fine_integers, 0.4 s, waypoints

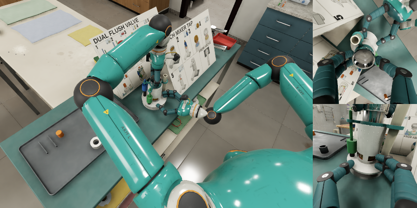R 519 112 45, 70 68 -22, 72 -68 15, 49, tips 0 -34 145, 12 33 147, -12 31 147. L 555 142 153, 1 0 -100, -97 22 0, 49, tips 0 32 145, 12 -34 147, -12 -33 146. Base. Camera 74 313 666, 56 -22 -80, -28 -96 6
51866,11236,4523,-19559,-9877,-16756,4859,0,-3372,14474,1152,3287,14664,-1151,3107,14653,55544,14184,15268,-19541,24540,-36,4861,0,3230,14478,1152,-3360,14652,-1151,-3323,14638,0,0,0

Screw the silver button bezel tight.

52007,11117,4304,-19705,-9902,-16502,5257,0,-3400,14583,1151,3253,14667,-1152,3834,14767,55462,14332,17285,-19506,24601,36,5162,0,3389,14475,1151,-3460,14652,-1152,-3428,14639,2,-17,1
